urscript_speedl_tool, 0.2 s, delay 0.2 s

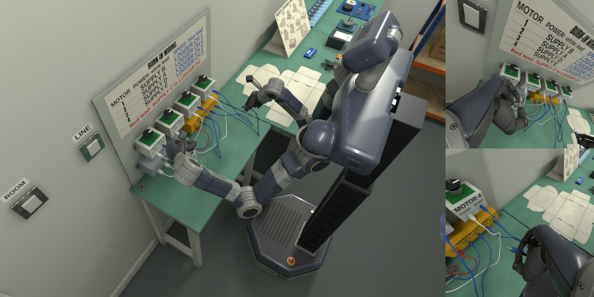R 130 990 950, -51 85 -16, 19 29 94, 0, tips 18 36 106, 19 55 109, 6 45 63, -10 43 56, -22 42 51. L -112 846 643, 37 49 79, 93 -26 -27, 11, tips 17 -29 106, 17 -65 108, 7 -44 74, -10 -40 66, -22 -39 60. Base. Camera 1216, 2 81 59, 100 -2 0

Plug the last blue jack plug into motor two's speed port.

speedl(in_tool([0.034, -0.021, 0.024, -0.07, 0.10, 0.17]), a=5) # right
rq_move(254) # right
set_thumb([-0.005, -0.025, 0.012]) # right
set_index([-0.006, 0.022, 0.017]) # right
set_middle([0.000, 0.000, -0.005]) # right
set_ring([0.000, 0.000, 0.000]) # right
set_little([0.000, 0.000, 0.000]) # right
speedl(in_tool([0.000, 0.000, 0.000, 0.00, 0.00, 0.00]), a=5) # left
rq_move(227) # left
set_thumb([0.000, 0.000, 0.000]) # left
set_index([0.000, 0.000, 0.000]) # left
set_middle([0.000, 0.000, 0.000]) # left
set_ring([0.000, 0.000, 0.000]) # left
set_little([0.000, 0.000, 0.000]) # left
set_base([0.000, 0.000, 0.00])
